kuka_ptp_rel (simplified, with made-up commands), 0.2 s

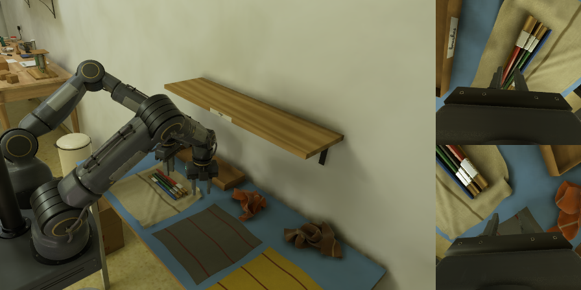R joints 3 45 12 86 -34 55 -34, 539 -177 66, 2 1 -100, 87 -49 1, 43. L joints -5 58 28 81 -48 63 -16, 525 14 60, 2 -2 -100, -93 -38 -1, 25. Torso joints 523. Base. Camera -74 -911 784, 60 64 -48, 75 -66 6

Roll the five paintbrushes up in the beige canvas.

R: PTP_REL {A1 -1.51, A2 0.51, A3 -1.55, A4 -0.55, A5 1.44, A6 -0.59, A7 6.93}
L: PTP_REL {A1 0.20, A2 -0.73, A3 -1.64, A4 -0.04, A5 1.48, A6 -0.87, A7 6.25}
L: GRIP(28.5)
